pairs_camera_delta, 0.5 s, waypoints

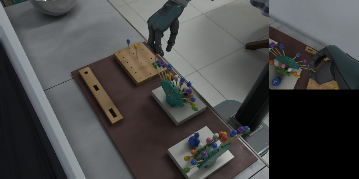R 92 -123 752, 7 77 63, -85 37 -36, 16, tips 15 32 124, 23 62 125, 6 62 125, -10 39 64, -21 39 59. Base. Camera 1585, 0 -62 -79

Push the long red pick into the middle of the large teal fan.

position x=-16 y=-38 z=+99 rotation rx=+9.4 ry=-0.9 rz=+0.0 grip=+1 thumb thumb_x=+0 thumb_y=+0 thumb_z=+0 index index_x=+0 index_y=+1 index_z=+0 middle middle_x=+1 middle_y=+0 middle_z=+0 ring ring_x=+0 ring_y=+1 ring_z=+2 little little_x=+0 little_y=+0 little_z=+0
